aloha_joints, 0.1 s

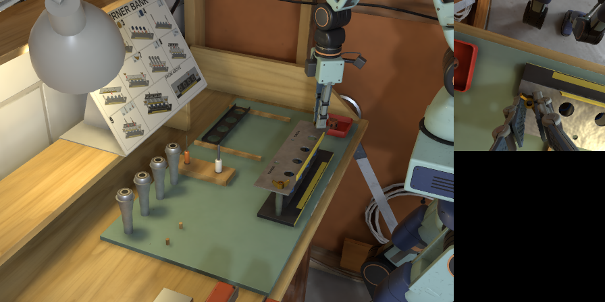R joints -8 19 -26 134 17 29 117, 353 -94 128, 0 0 -100, -52 85 0, 14. Torso joints 378. Base. Camera 55 1199 835, 34 -78 -53, -91 -41 2
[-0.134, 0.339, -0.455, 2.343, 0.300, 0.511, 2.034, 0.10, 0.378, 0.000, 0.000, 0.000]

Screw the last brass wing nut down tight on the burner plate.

[-0.248, 0.365, -0.584, 2.343, 0.400, 0.526, 2.452, 0.00, 0.378, 0.000, 0.000, 0.000]
